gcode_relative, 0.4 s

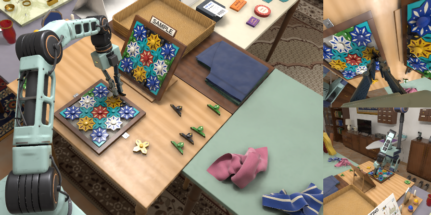R 548 237 83, -3 -38 -93, 100 -8 0, 13. Base. Camera -65 -393 1142, 50 33 -80, 65 -76 9

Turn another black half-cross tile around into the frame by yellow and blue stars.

G91 G1 X1.8 Y31.9 Z-8.4 A0.2 B0.0 C-13.6 S7.6
